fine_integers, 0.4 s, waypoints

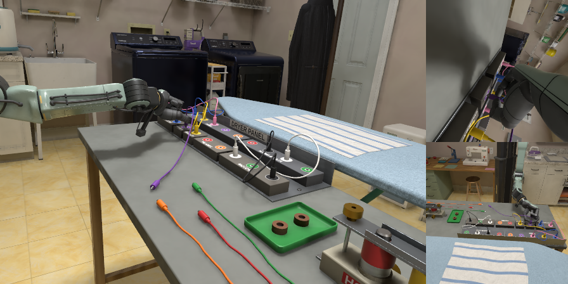R 551 -387 59, 59 -71 -39, 76 65 -2, 0, tips 23 40 128, 25 65 131, 8 54 76, -13 52 67. Base. Camera -463 -716 329, 93 22 -31, 25 -97 6
55148,-38737,5911,8353,18347,-5827,0,2251,4039,12834,2483,6471,13108,827,5422,7568,-1341,5223,6730,0,0,0

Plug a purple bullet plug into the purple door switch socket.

55038,-38820,5479,8599,18206,-5431,27,2846,6973,11035,3127,3804,11042,827,5422,7668,-1341,5123,6730,-2,0,-2
